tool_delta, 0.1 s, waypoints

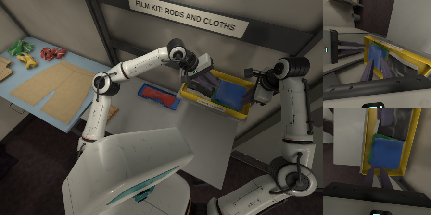R 372 561 358, 3 98 22, 43 -21 88, 20. L 231 529 412, 70 71 -5, -71 71 5, 25. Base. Camera 973, -1 87 49, 100 1 0

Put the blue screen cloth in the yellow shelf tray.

R504498473489501499500 L509495475500500499500 B500500500
